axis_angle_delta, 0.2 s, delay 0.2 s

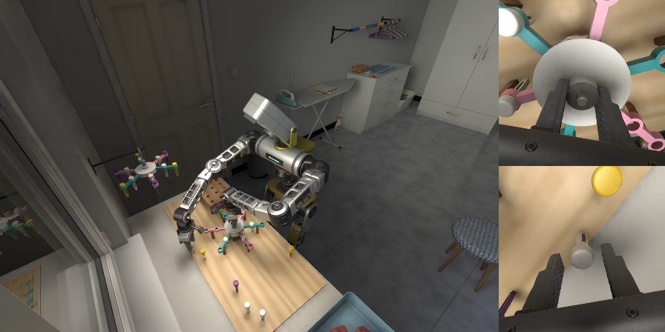R 607 -105 93, 0 0 -100, 73 68 0, 42. L 381 -36 115, 0 0 -100, -60 -80 0, 30. Base. Camera 855 687 1113, -52 -62 -59, -74 67 -6

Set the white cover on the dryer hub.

right position: 0.0 0.0 0.0
left position: 0.0 0.0 -0.8; gripper: 2.2
